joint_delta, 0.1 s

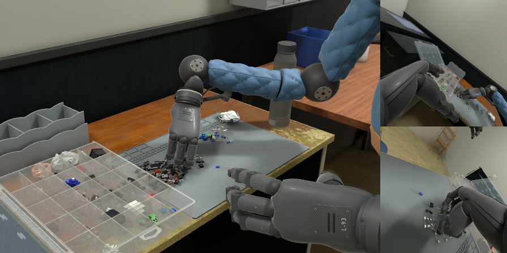R joints 12 19 15 90 55 -86 -85, 464 -346 758, 19 -2 -98, 35 94 4, 0, tips 17 36 108, 25 56 109, 6 44 75, -13 40 67. L joints 15 27 -17 113 78 -52 34, 455 67 966, -20 -92 -33, -98 21 1, 96, tips 17 13 122, 29 -106 123, 6 -107 125, -18 -107 121. Torso joints 369. Camera 705 476 1266, -27 -86 -43, -95 30 1

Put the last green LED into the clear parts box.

R491499503510501499501501t500500500i500501500m500500500r500500500
